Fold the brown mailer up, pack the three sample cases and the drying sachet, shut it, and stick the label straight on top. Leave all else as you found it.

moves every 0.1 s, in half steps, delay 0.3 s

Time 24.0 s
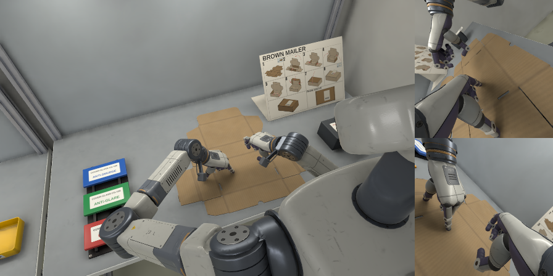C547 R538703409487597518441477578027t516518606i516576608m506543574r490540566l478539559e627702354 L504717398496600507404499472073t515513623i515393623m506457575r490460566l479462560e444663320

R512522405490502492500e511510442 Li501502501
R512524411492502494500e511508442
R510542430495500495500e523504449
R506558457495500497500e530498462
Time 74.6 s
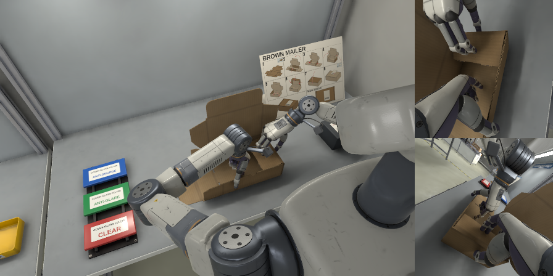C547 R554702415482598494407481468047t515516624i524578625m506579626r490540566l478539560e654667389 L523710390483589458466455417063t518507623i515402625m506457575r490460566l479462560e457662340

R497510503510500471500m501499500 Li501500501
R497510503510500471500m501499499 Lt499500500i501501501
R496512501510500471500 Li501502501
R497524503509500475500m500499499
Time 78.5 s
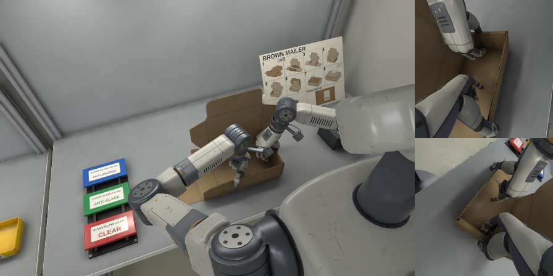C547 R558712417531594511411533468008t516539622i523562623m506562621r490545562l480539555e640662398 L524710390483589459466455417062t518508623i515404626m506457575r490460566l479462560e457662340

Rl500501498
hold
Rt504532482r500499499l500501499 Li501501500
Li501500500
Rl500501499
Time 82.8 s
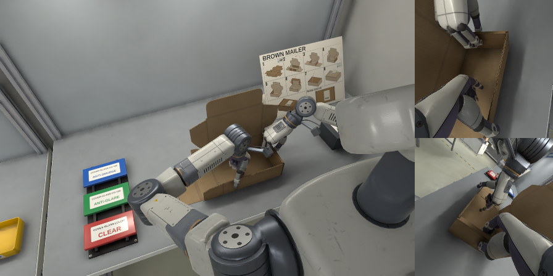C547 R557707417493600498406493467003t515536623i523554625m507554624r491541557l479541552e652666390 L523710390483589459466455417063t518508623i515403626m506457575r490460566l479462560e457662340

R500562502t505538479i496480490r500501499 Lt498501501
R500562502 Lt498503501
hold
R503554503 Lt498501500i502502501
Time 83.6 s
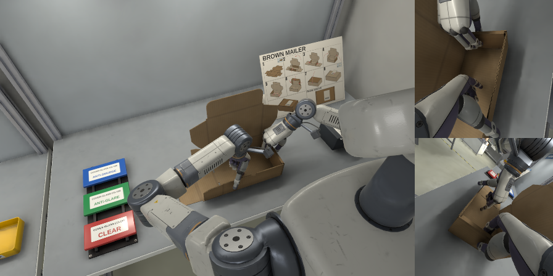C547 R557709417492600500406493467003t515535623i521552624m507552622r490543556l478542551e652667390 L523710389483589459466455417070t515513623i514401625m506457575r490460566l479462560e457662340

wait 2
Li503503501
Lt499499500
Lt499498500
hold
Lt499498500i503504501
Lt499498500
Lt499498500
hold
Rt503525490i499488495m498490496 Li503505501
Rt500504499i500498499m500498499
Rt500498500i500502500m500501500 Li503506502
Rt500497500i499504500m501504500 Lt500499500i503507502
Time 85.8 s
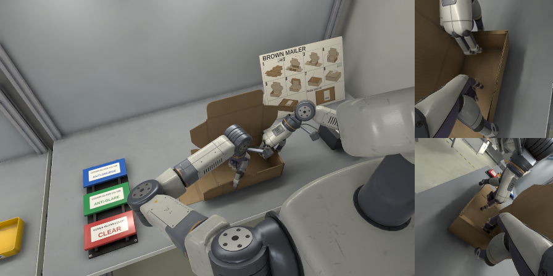C547 R556710417492600502406493466032t515521624i522568625m507568625r490541554l478540555e653667390 L523710389483590459467455417064t516508623i516402626m506457575r490460566l479462560e457662340

Rr500503520 L497522495488498503500
Rr499503519l500500501 L497512495488490503500
R504540501r499504518l500500501 L499502494490482502500t500502501i502506502
R502508501 L501492498494478501500t500504501i500504502
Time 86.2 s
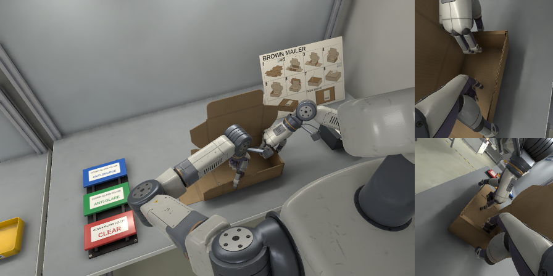C547 R556709417491600503406492467031t515524624i523570625m507570625r490539558l479539558e653667389 L523710389483589459467455417063t516508623i516403626m506457575r490460566l479462560e457662340

R500476500r499505517 L505480503498478500500i498494499
R496444501r499504512 L503466503500480498500t500502500i498488497e498484509
R481426496r500501500 L495458497501490498500i498488496
R447444484499500494500r501497489 L476464493505508497500i499489497
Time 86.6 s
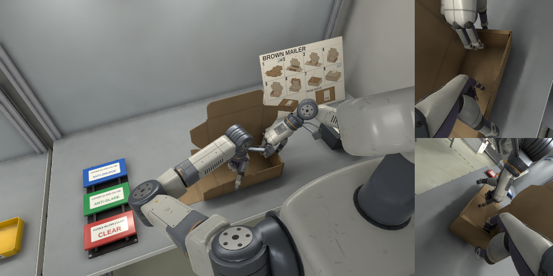C547 R557708417491600502406493467031t515524624i523570625m507570625r490539569l478539559e654666390 L524709387487588454477452415063t515510623i518409628m506457575r490460566l479462560e457663340

R416478477502500489500r501497487 L458478496509522496500
R406510477502500489500 L444494499511530493500
R424540483503500493500r500499497 L440504498511534493500
R463572490r500500499 L441506495511534493500
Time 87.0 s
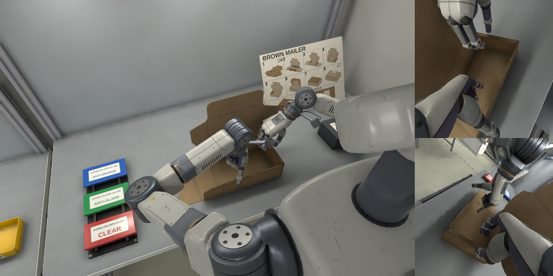C547 R552695416495600499406495467031t515524624i523570625m507570625r490542575l479539559e649662394 L522702387491589455481455413069t515512623i515399625m506457575r490460566l479462560e454659340

R493588496r500500499 L444504497513534493500
R502586500 L444506497513534493500
R500570500500500500500e501520487 L442506497513532493500
R500556500 L437506496511532493500
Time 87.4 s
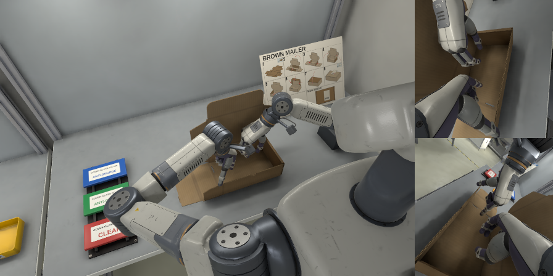C547 R537700412500600500406500467031t515524624i523570625m507570625r490540567l479539559e635666397 L511701387487592464462462416071t515512623i515396624m506457575r490460566l479462560e445656329

R500538500 L436506497513534493500
R504540499t499500500i500501500 L429510502514532490500
Rt499505499i500499500m500499499r500500499 L417518507514530489500
Rt500511499i500497500m500496499r500500497l500501498 L406524512515524484500
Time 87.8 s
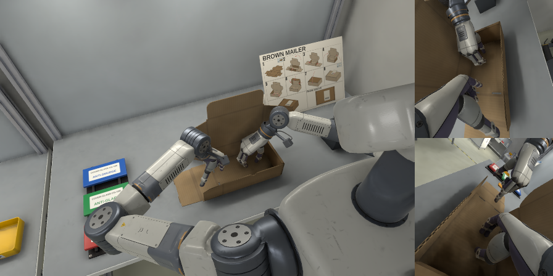C547 R537716412500600500406500467032t516522624i523569625m507569625r490540566l479539559e634670394 L497702387484596478437473427071t515512623i515396624m506457575r490460566l479462560e438653317

Rt500518497i500494499m499493498l501500497 L397526518516518480500
Rt501525494i499490498m499491497r500500497l501501497 L394528523515514478500
Rt501522495i499491498m500495498r500500497l501501498 L408524538514512480500e504510501
Rt500517496i499496499m501500500r500500497l501501498 L430516568509506488500e514514544
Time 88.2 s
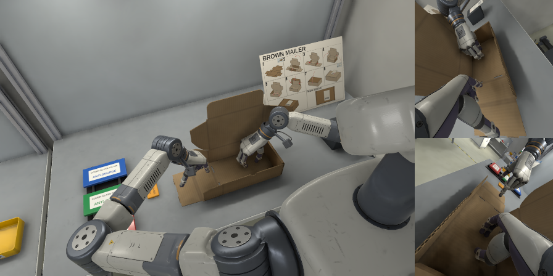C547 R536716412500600501406500467032t516521624i523569624m507568624r490540565l479539559e634670395 L480704388490599492421487440071t515512623i515396624m506457575r490460566l479462560e433651305

Rt499510499i500503501m500504502r500500497l500500498 L458506592503500495500e524516576
Rt499506500i501505502m500506502r500500497l500500498 L475502604500496500500e530510594
Rt499503501i501506502m500505502l500500498 L489498603499494502500
Rt498502500i501506502m500504501r500501498l500501498 L510498594499494502500
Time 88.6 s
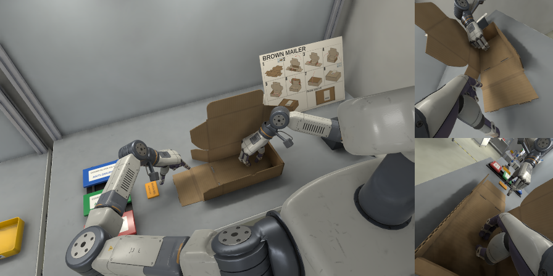C547 R538716413502600501405502467018t517527623i522560623m506560622r490540561l479540555e634670395 L462708396504600503416504446071t515512623i515396624m506457575r490460566l479462560e434653305

Rt498502500i501506502m500503501r499502500l500501500 L531500577
Rt498502500m500503501l500500502 L548502556
Ri501507501m500503501r500500503 L554504526
Rt498501501i501507502l500499503 L544506486
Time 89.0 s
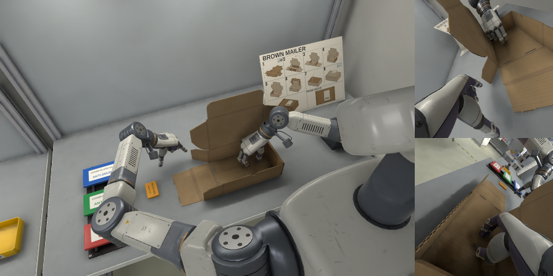C547 R537716413502600501406502467024t517525624i523562624m506565624r490540558l479540553e634670395 L460707417504600503418505443071t515512623i515396624m506457575r490460566l479462560e442654325

Rm500503501r500499503 L524512455502500500500
Rl501499502 L494530442505502495500
Rr500500502 L479536439504508491500e477510436
Rl501500502 L480526441503520493500
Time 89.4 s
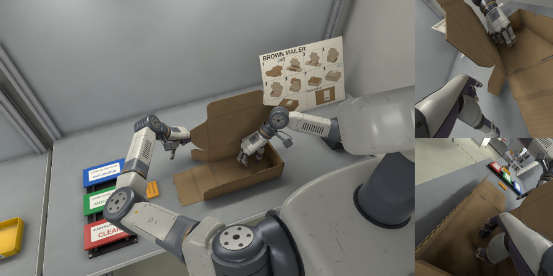C547 R537716413501600501406502467025t517525623i523563624m506566624r490541561l478540555e634670395 L471707422503600503418504443071t515512623i515396624m506457575r490460566l479462560e445656329

Rm500502501r500500501 L496512439499522496500
Rr500500501l500500501 L518506444498508499500
L533504449498492500500i500498499
Rt498501500r500500501 L541504455500478500500
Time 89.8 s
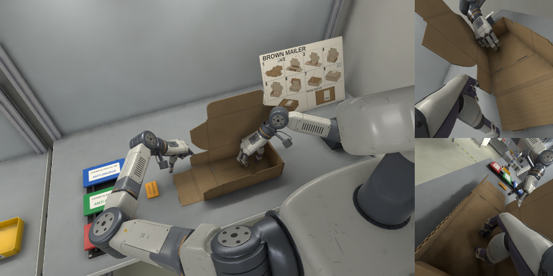C547 R537716413501600501406502467027t517524624i523563624m506567624r490541563l479539557e634670395 L469712408507600506414509449071t515512623i515395624m506457575r490460566l479462560e440658316

L547504464500470498500
L554506477500468498500i501496499
Rt498503500 L559506488498468499500i501495498
Rt499505500i500505501m500501500r500500499l500500499 L559502498498468499500i501494498
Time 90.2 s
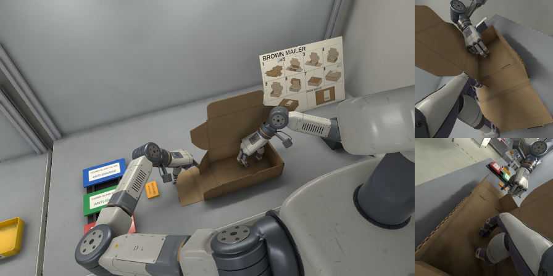C547 R537716413501600501406502467027t517524624i523563624m506567624r490541564l479539558e634670395 L475712396507600506417509446070t515512623i515397624m506457575r490460566l479462560e436656304

Rr500500498l500501498 L557502507500468498500
Rt499506500r500500497 L558504519500470498500
Rt499508500i500503501m500499500r500500497l501501498 L553504535500476500500e517526537
Rt499510499i500502501m500498500r500500497l501501498 L541502552500486500500
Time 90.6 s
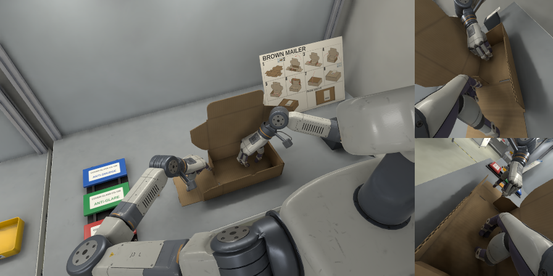C547 R537716413501600501406501467027t517523623i523563624m506567624r490541564l479539558e634670395 L487712392505600507432509427071t515512623i515396624m506457575r490460566l479462560e435656299

Rr500500497l500501498 L525502556
Rt499507499i501503501m500500501l500500498 L510504535
Rt499505500m500502501r500501498l500500498 L494502501
Rt499504500i501504501l500500499 L478500466i500499500
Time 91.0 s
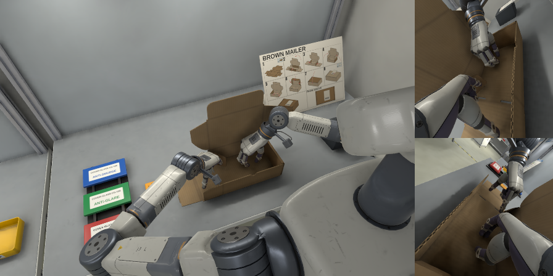C547 R537716412501600501406502467026t517524624i523564624m506567624r490541561l479541555e634670395 L499712398505600508446509417072t515512623i515393623m506457575r490460566l479462560e438661306

Rt498503500r499501501l500500501 L459498450500506500500
Rt498502500i500505501r500500502l500499502 L444498462498520500500i500501500
Rm500503501r500500503l501499503 L434498474498532499500i499502501
Rr500499503 L430500473500534498500
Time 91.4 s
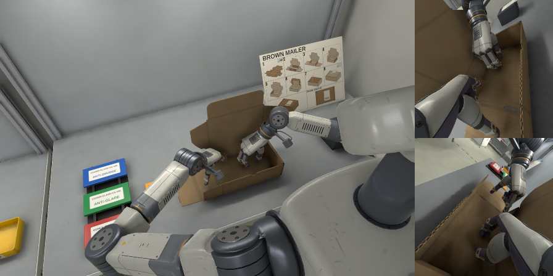C547 R537716413501600501406501467026t517524624i523564624m506566624r490541558l478541553e634670395 L499712398504600508446509416073t515512623i516392623m506457575r490459566l479462560e438661306

Rt499503501 L429502459500534498500
Rt499506500i500503501m500501500 L430504440500532500500
Rt499507500r500501498l500500498 L435506427500530500500
L444506421498528500500
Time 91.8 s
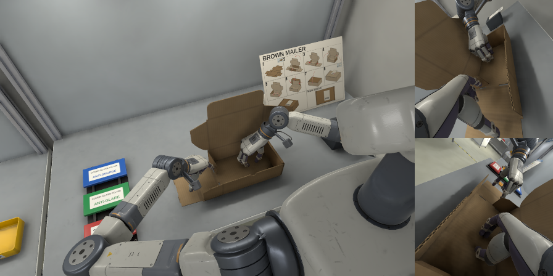C547 R537716413501600501406501467026t517524623i523564624m506566624r490541561l479540556e634670395 L486710390506600507431509428072t515512623i515394623m506457575r490459566l479462560e433653297

Rt499506500r500501497 L462508417498524500500
Rl500501499 L494508413
Rt499505500m500501501 L525510422498506499500
Ri501503501 L551510455
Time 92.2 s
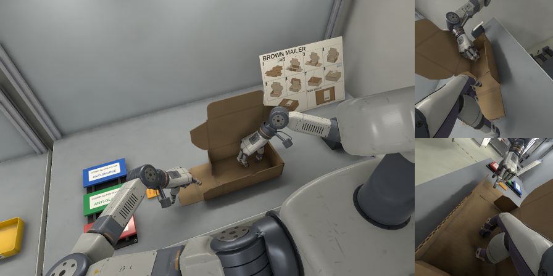C547 R537716413501600501406502467026t517524624i523564624m506567624r490541561l479540555e634670395 L474711376507600506418509444072t515512623i515394624m506457575r490460566l479462560e430646284

Rt499504500i501504501r500500501 L559508496
Rl501499501 L544506539
Rt498503500r500500502 L519506570e502544553
Rm500502500l500499502 L498504587e505544565
